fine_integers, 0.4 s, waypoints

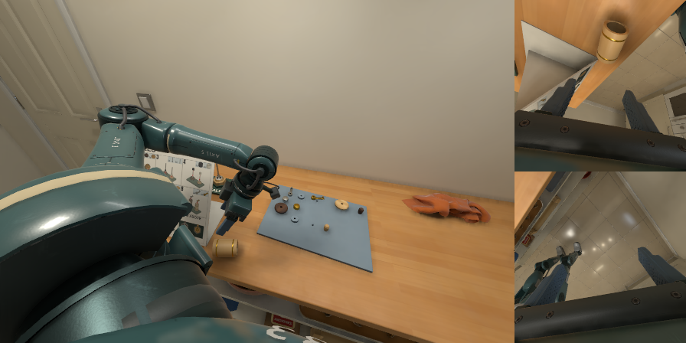R 390 -546 1254, 0 0 -100, 0 -100 0, 110. L 247 367 1036, -37 34 -86, -68 -74 0, 73. Base. Head 47 37. Camera 89 63 1442, 55 58 -60, 73 -68 0
38989,-54594,125408,31410,-3,0,11000,24712,36653,103649,-26673,10363,7188,7260,0,0,0,8186,6450

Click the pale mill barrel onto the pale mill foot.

38987,-54565,125355,31416,0,-1,11000,24058,35937,94083,-26380,10469,7637,7260,0,-21,-2,8173,6446
